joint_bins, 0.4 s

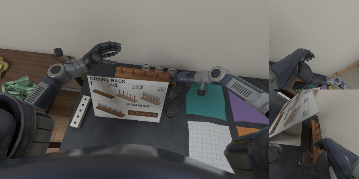R joints 67 66 -112 84 98 -41 -55, 453 -225 149, 0 0 -100, 47 88 0, 89, tips 15 -5 125, 21 99 126, 4 98 125, -13 98 121, -28 99 105. L joints 95 47 -106 105 136 -35 -2, 441 120 404, 0 -100 0, -100 0 -1, 78, tips 15 0 125, 21 -93 126, 4 -93 125, -12 -94 122, -27 -92 108. Torso joints 760. Base. Head 6 64. Camera 94 6 800, 43 4 -90, 10 -99 0

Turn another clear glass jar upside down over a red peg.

126 112 126 111 126 131 113 235 128 128 128 128 128 128 128 128 128 128 128 128 128 128 128 128 128 128 128 128 128 128 207 128 128 128 128 128 128 128 128 128 128 128 128 128 128 128 128 128 128 128 128 128
